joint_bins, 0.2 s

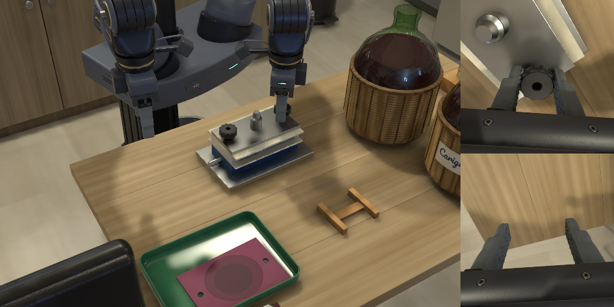R joints 11 15 -12 82 -16 76 97, 434 -430 181, 0 1 -100, 90 -45 0, 61. L joints -41 65 -5 49 -11 80 78, 521 -138 100, -1 1 -100, -60 80 1, 34. Torso joints 347. Camera 1163 -922 835, -54 53 -65, 70 71 0

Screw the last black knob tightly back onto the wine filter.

128 128 128 128 128 128 128 141 134 126 143 132 114 126 45 51 128
